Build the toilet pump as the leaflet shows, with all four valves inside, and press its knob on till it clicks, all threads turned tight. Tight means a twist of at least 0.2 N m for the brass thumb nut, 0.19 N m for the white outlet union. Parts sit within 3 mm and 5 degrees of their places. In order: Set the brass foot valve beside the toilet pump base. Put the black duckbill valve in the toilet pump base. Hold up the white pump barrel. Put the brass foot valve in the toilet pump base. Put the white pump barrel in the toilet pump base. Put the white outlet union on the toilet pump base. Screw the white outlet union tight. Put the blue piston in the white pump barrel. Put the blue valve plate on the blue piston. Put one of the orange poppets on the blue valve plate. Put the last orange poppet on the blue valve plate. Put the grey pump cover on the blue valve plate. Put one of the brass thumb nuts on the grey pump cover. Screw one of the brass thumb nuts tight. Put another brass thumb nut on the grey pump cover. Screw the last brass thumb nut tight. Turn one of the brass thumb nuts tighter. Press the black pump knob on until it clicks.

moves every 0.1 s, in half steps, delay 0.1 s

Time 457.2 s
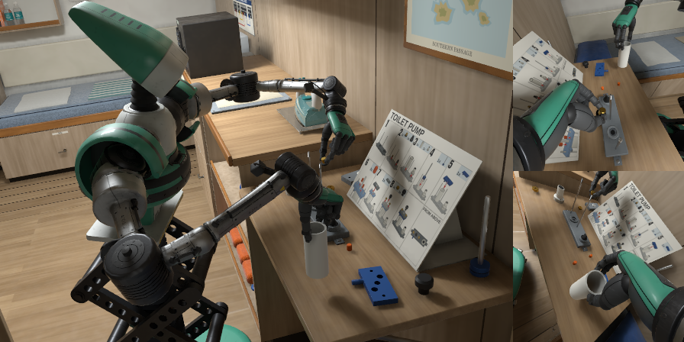C525 R521642481497600504558498582046t515515625i524576625m506575625r490542556l478542551e439618421 L538642567453586477457501590003t515466624i516441625m507455562r490458556l478458551e482605647

L496596504487516534500
L480598501489514530500
L468588501493512524500e509544468
L466564499495508516500e503526486
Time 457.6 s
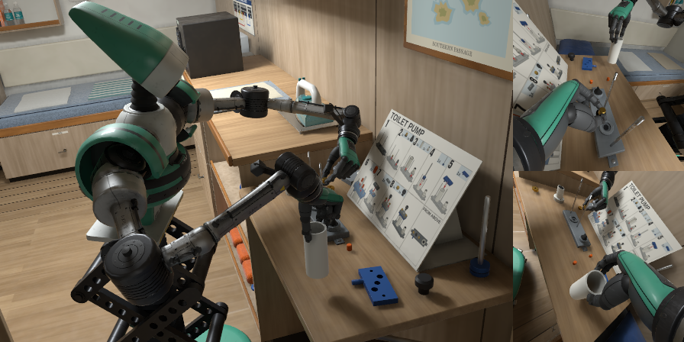C525 R521642481497600504558498582046t515515625i524576625m506575625r490542556l478542551e439618421 L536662568431568477469501595003t515466624i516441625m507455562r490458556l478458551e488618635

L472538499498506510500
Rt501521496m500491498 L484520499
L492508500
L496502500500500500500
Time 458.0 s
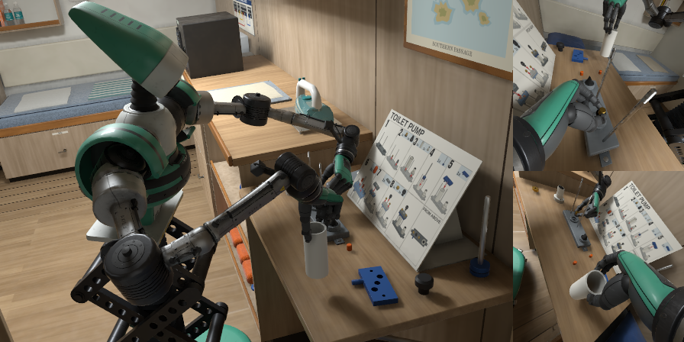C525 R521642481497600504558498582046t515515625i524576625m506575625r490542556l478542551e439618421 L531669568426563478473500596003t515466624i516441625m507455562r490458556l478458551e488620635

hold
hold
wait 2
L500504502498500496500
L500508502498500494500
